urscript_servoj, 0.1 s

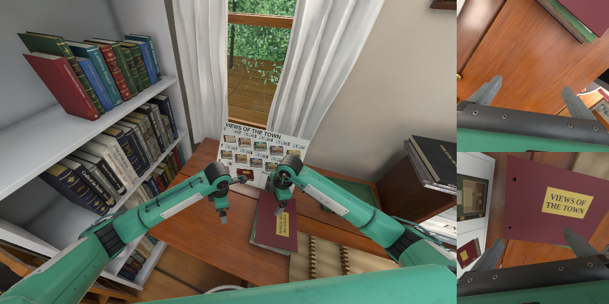R joints 26 42 -42 113 -127 96 -46, 483 -215 123, 0 9 -100, -100 -5 -1, 110. L joints 41 14 -65 102 44 -103 -16, 470 -1 124, 0 -6 -100, -100 -6 1, 110. Torso joints 738. Base. Head -6 45. Camera 137 19 775, 70 -9 -71, -10 -99 2
servoj([0.4467, 0.7354, -0.7295, 1.9673, -2.2237, 1.6746, -0.8012]) # right
rq_move(0) # right
servoj([0.7099, 0.2375, -1.1301, 1.7775, 0.7765, -1.8009, -0.2786]) # left
rq_move(0) # left
set_torso([0.738])
set_base([0.000, 0.000, 0.0000])
set_head([-0.1038, 0.7870])

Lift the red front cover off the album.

servoj([0.3454, 0.8462, -0.6540, 2.0341, -2.1984, 1.6232, -0.6967]) # right
servoj([0.7579, 0.1488, -1.1714, 1.6805, 0.7945, -1.7787, -0.3890]) # left
set_base([0.000, 0.000, -0.0002])
set_head([-0.1053, 0.7900])
